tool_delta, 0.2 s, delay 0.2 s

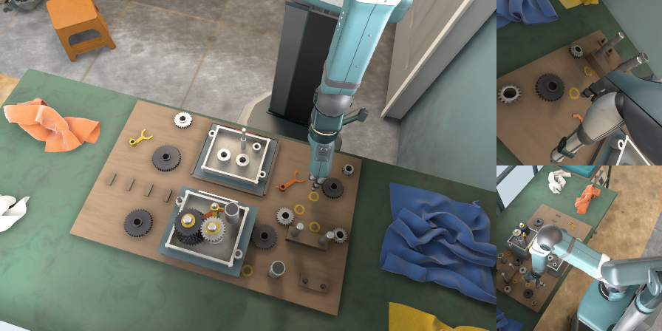R 202 780 340, 3 97 26, -10 26 -96, 69, tips 16 -11 124, 16 103 125, 6 44 74. Base. Camera 858, 3 92 40, 100 -3 0

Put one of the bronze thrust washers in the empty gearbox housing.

R504525486487499499481t499513500i500487500m500500501 B500500500
